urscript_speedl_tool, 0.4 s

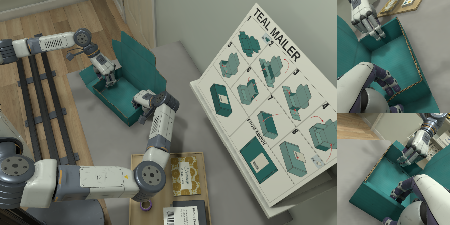R -116 1048 710, -13 98 14, -69 -19 70, 27, tips 16 27 123, 23 68 125, 6 69 124, -10 44 61, -22 40 53. L -288 1057 866, -5 100 -7, -82 0 57, 21, tips 14 -29 124, 23 -64 125, 5 -66 125, -10 -42 59, -22 -40 53. Base. Camera 1096, 0 83 55, 100 0 0

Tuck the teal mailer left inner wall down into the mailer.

speedl(in_tool([0.000, 0.024, -0.103, 0.39, 0.00, 0.01]), a=5) # right
rq_move(107) # right
set_thumb([-0.001, -0.024, 0.000]) # right
set_index([0.000, 0.025, 0.000]) # right
set_middle([0.000, 0.024, 0.001]) # right
set_ring([0.000, -0.003, 0.002]) # right
set_little([0.001, 0.000, 0.008]) # right
speedl(in_tool([0.009, 0.005, -0.110, 0.03, 0.00, 0.02]), a=5) # left
rq_move(103) # left
set_thumb([0.003, 0.039, 0.000]) # left
set_index([0.001, -0.038, -0.001]) # left
set_middle([0.003, -0.038, 0.000]) # left
set_ring([0.000, 0.002, 0.008]) # left
set_little([-0.001, 0.001, 0.010]) # left
set_base([0.000, 0.000, 0.000])
